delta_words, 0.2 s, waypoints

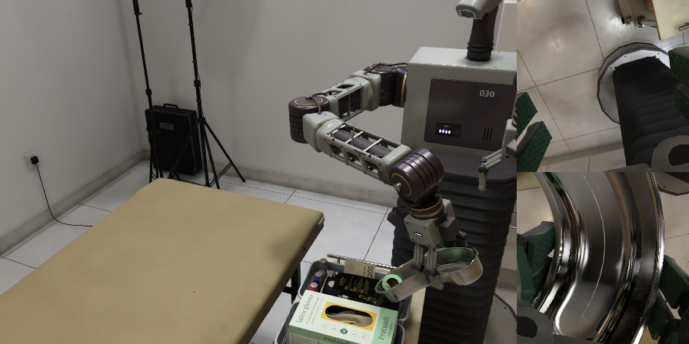R 350 649 806, 35 94 2, 72 -28 63, 85. L 511 533 892, 0 100 0, -90 0 44, 112. Camera 1596, -2 46 89, 100 4 0

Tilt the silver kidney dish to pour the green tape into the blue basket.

R left 2 down 1 away 1 tipaway 0 close 10 L up 2 away 1
